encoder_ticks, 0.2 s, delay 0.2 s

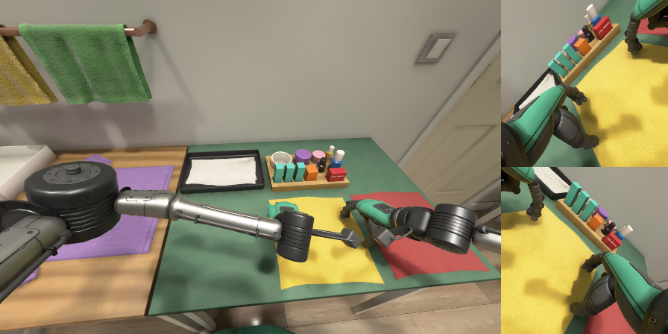R joints 82 102 -106 135 39 -35 49, 369 -328 803, 0 1 -100, 99 14 0, 74, tips 14 2 124, 24 91 126, 7 91 126, -10 40 66, -21 39 60. L joints 82 7 -102 108 33 -86 96, 376 -129 806, 0 0 -100, -98 21 0, 74, tips 15 -2 125, 24 -91 125, 7 -92 125, -10 -40 66, -22 -39 60. Torso joints 228. Base. Head -5 36. Camera 150 -8 1281, 71 -7 -70, -9 -100 1
2977,3209,841,3579,2489,1649,2605,74,14,2,124,24,91,126,7,91,126,-10,40,66,-21,39,60,2976,2126,889,3280,2419,1073,3143,74,15,-2,125,24,-91,125,7,-92,125,-10,-40,66,-22,-39,60,228,0,0,2048,1991,2458

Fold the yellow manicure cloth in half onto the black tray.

2975,3206,837,3577,2478,1651,2613,74,15,3,124,24,91,126,7,91,126,-10,40,66,-21,39,59,2972,2127,886,3279,2414,1076,3145,74,15,-2,125,24,-91,125,7,-91,125,-10,-40,66,-21,-40,59,228,0,0,2048,1991,2457
